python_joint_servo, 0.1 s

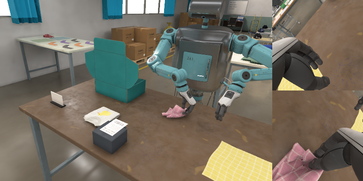R joints 65 1 -68 70 63 -75 -29, 469 69 841, 0 -24 -97, 1 97 -24, 0, tips 15 40 126, 20 53 126, 4 49 126. L joints 67 63 -73 115 48 -58 47, 508 268 903, 0 0 -100, -98 20 0, 31, tips 16 -24 124, 21 -70 125, 4 -69 125. Torso joints 300. Base. Camera 1413 339 1395, -76 -50 -42, -56 83 3
right.servo_j([1.133, 0.016, -1.192, 1.222, 1.107, -1.314, -0.512])
right.gripper.move(0.000)
right.move_thumb(0.015, 0.040, 0.126)
right.move_index(0.020, 0.053, 0.126)
right.move_middle(0.004, 0.049, 0.126)
left.servo_j([1.178, 1.107, -1.280, 2.004, 0.832, -1.016, 0.813])
left.gripper.move(0.031)
left.move_thumb(0.016, -0.024, 0.124)
left.move_index(0.021, -0.070, 0.125)
left.move_middle(0.004, -0.069, 0.125)
torso.move(0.300)
base.move(0.000, 0.000, 0.000)

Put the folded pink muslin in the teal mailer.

right.servo_j([1.159, -0.051, -1.260, 1.111, 1.130, -1.256, -0.518])
right.move_thumb(0.017, 0.061, 0.118)
right.move_index(0.020, 0.039, 0.121)
right.move_middle(0.005, 0.042, 0.122)
left.servo_j([1.177, 1.107, -1.280, 2.003, 0.831, -1.015, 0.813])
